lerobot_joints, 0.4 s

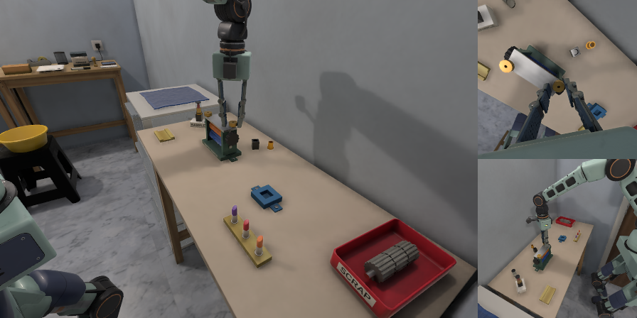R joints -7 39 -18 85 13 58 136, 588 -47 126, 0 1 -100, 50 -87 -1, 34. Torso joints 370. Base. Camera 94 -440 388, 68 50 -54, 60 -80 1
{"j1.pos": -6.8, "j2.pos": 39.2, "j3.pos": -17.5, "j4.pos": 84.8, "j5.pos": 13.3, "j6.pos": 58.2, "j7.pos": 135.8, "grip.pos": 25, "t1.pos": 370.0, "forward.pos": 0.0, "left.pos": 0.0, "turn_left.pos": 0.0}

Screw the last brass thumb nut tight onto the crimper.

{"j1.pos": 0.5, "j2.pos": 38.3, "j3.pos": -6.4, "j4.pos": 84.6, "j5.pos": 4.7, "j6.pos": 57.6, "j7.pos": 90.2, "grip.pos": 25, "t1.pos": 370.0, "forward.pos": 0.0, "left.pos": 0.1, "turn_left.pos": 0.0}
